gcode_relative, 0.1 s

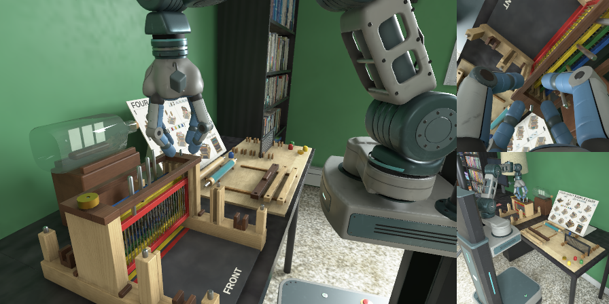R 477 227 234, -1 -11 -99, 96 -26 2, 41, tips 0 -30 157, 30 0 157, 0 30 157, -30 0 157. Base. Camera 268 679 388, 23 -92 -33, -97 -25 2

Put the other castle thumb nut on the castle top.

G91 G1 X-8.5 Y-22.2 Z-5.2 A-0.3 B0.3 C1.7 S38.6
M100 (thumb) 0.0 -1.9 0.5
M100 (index) 2.9 0.0 1.0
M100 (middle) 0.0 2.9 1.0
M100 (ring) -2.5 0.0 1.0
